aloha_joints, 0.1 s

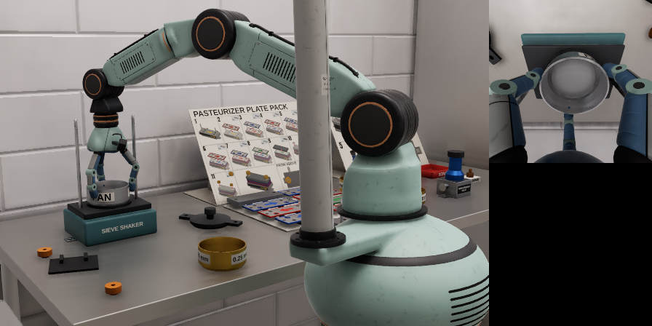R joints -24 55 56 -2 66 -34, 602 273 116, -1 0 -100, 52 85 -1, 94, tips 0 -52 147, 54 28 146, -47 23 147. Torso joints 317. Base. Camera -744 850 460, 79 -58 -20, -59 -81 0
[-0.424, 0.959, 0.972, -0.034, 1.151, -0.586, 0.66, 0.000, -0.052, 0.147, 0.054, 0.028, 0.146, -0.047, 0.023, 0.147, 0.317, 0.000, 0.000, 0.000]

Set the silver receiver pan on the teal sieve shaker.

[-0.424, 0.962, 0.977, -0.034, 1.142, -0.585, 0.55, 0.000, -0.039, 0.146, 0.021, 0.014, 0.143, -0.016, 0.014, 0.141, 0.318, 0.000, 0.000, 0.000]
